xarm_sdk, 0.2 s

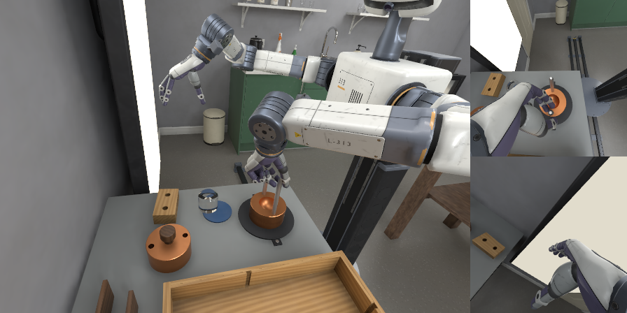R 636 -104 272, 0 0 -100, 100 0 0, 96, tips 15 -12 123, 21 106 124, 4 106 125, -13 107 122, -28 104 102. L 422 205 171, -50 18 -85, -35 85 39, 18, tips 16 -31 124, 24 -63 125, 7 -64 125, -10 -40 66, -22 -40 59. Camera 655 618 529, -22 -81 -54, -97 22 7
right.set_servo_cartesian([636.2, -104.2, 272.1, -180.0, 0.0, 90.0])
right.set_gripper_position(850)
right.move_thumb(14.9, -12.0, 123.1)
right.move_index(21.1, 105.6, 124.2)
right.move_middle(3.9, 106.3, 125.3)
right.move_ring(-12.6, 106.7, 121.6)
right.move_little(-28.1, 104.3, 102.2)
left.set_servo_cartesian([421.9, 204.5, 171.2, 155.5, -21.5, -148.3])
left.set_gripper_position(157)
left.move_thumb(15.6, -30.5, 124.0)
left.move_index(24.3, -63.0, 125.3)
left.move_middle(6.5, -63.6, 124.9)
left.move_ring(-9.8, -40.3, 65.9)
left.move_little(-21.7, -39.5, 59.4)

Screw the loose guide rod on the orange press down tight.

right.set_servo_cartesian([635.7, -104.1, 272.3, -180.0, 0.0, 90.0])
left.set_servo_cartesian([419.6, 204.8, 170.6, 155.8, -23.8, -120.6])
left.set_gripper_position(159)
left.move_thumb(16.1, -31.1, 124.1)
left.move_middle(6.6, -63.7, 124.9)
left.move_ring(-9.9, -40.2, 65.4)
left.move_little(-21.5, -39.6, 59.5)
